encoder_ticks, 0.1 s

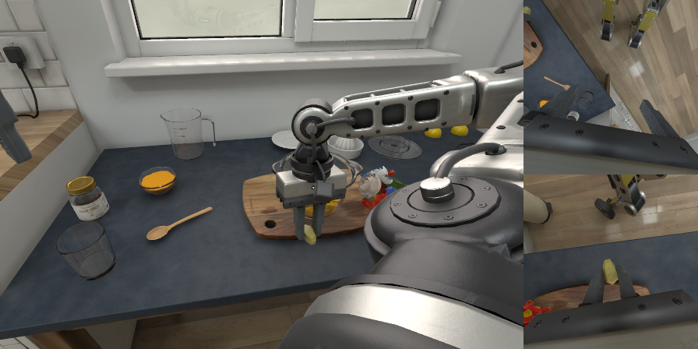R joints 60 111 -71 133 -81 80 -119, 215 -393 99, -12 10 -99, 63 77 0, 23. L joints 129 7 -87 83 128 -101 81, 340 -38 372, 0 0 -100, 0 100 0, 110. Torso joints 331. Camera 91 -71 462, 48 -66 -57, -81 -59 0
2729,3310,1237,3561,1129,2960,697,23,3516,2123,1058,2991,3507,900,2972,110,331

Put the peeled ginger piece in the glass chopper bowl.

2768,3339,1333,3550,1199,3054,725,19,3516,2124,1058,2991,3507,900,2972,110,331
